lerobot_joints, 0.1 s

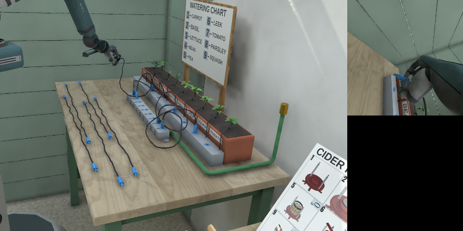R joints 5 56 99 -35 -28, 729 -67 966, 41 -33 -85, 90 30 32, 1, tips 18 35 106, 19 58 107, 7 45 63. Torso joints 771. Base. Camera -662 -1162 1427, 81 43 -39, 49 -87 6
{"j1.pos": 5.5, "j2.pos": 55.6, "j3.pos": 99.0, "j4.pos": -35.2, "j5.pos": -28.4, "grip.pos": 2, "thumb_x.pos": 17.9, "thumb_y.pos": 34.8, "thumb_z.pos": 105.9, "index_x.pos": 18.8, "index_y.pos": 57.6, "index_z.pos": 107.5, "middle_x.pos": 6.7, "middle_y.pos": 45.0, "middle_z.pos": 62.7, "t1.pos": 771.3, "forward.pos": 0.0, "left.pos": 0.0, "turn_left.pos": 0.0}

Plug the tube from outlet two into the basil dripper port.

{"j1.pos": 6.3, "j2.pos": 59.0, "j3.pos": 93.2, "j4.pos": -36.4, "j5.pos": -44.0, "grip.pos": 0, "thumb_x.pos": 19.9, "thumb_y.pos": 46.5, "thumb_z.pos": 100.3, "index_x.pos": 21.0, "index_y.pos": 46.7, "index_z.pos": 100.8, "middle_x.pos": 6.7, "middle_y.pos": 45.0, "middle_z.pos": 62.6, "t1.pos": 771.3, "forward.pos": -0.1, "left.pos": 0.0, "turn_left.pos": 0.0}
